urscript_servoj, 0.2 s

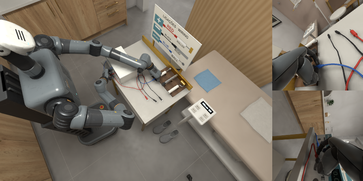R joints 54 34 -107 111 -35 -51 54, 392 119 841, 72 10 -69, 5 98 20, 0, tips 17 35 108, 25 57 109, 6 45 63, -14 43 56. L joints 61 11 -62 52 64 -40 -18, 687 -85 830, 13 2 -99, -46 89 -4, 0, tips 15 -35 107, 25 -54 110, 6 -45 63, -14 -43 56. Torso joints 681. Base. Camera 293 -487 1827, 19 35 -92, 88 -47 0
servoj([0.9423, 0.5940, -1.8671, 1.9413, -0.6076, -0.8843, 0.9347]) # right
rq_move(255) # right
set_thumb([0.017, 0.035, 0.108]) # right
set_index([0.025, 0.057, 0.109]) # right
set_middle([0.006, 0.045, 0.063]) # right
set_ring([-0.014, 0.043, 0.056]) # right
servoj([1.0643, 0.1947, -1.0898, 0.9050, 1.1246, -0.7041, -0.3186]) # left
rq_move(255) # left
set_thumb([0.015, -0.035, 0.107]) # left
set_index([0.025, -0.054, 0.110]) # left
set_middle([0.006, -0.045, 0.063]) # left
set_ring([-0.014, -0.043, 0.056]) # left
set_torso([0.681])
set_base([0.000, 0.000, 0.0000])

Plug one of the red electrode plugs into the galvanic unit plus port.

servoj([0.9446, 0.5946, -1.8628, 1.9317, -0.6055, -0.8752, 0.9382]) # right
set_thumb([0.021, 0.054, 0.097]) # right
set_index([0.024, 0.041, 0.098]) # right
set_ring([-0.013, 0.042, 0.056]) # right
servoj([1.0725, 0.1839, -1.0864, 0.8791, 1.1418, -0.7021, -0.3413]) # left
set_thumb([0.020, -0.054, 0.097]) # left
set_index([0.023, -0.036, 0.097]) # left
set_middle([0.006, -0.045, 0.064]) # left
set_base([0.000, 0.000, -0.0003])
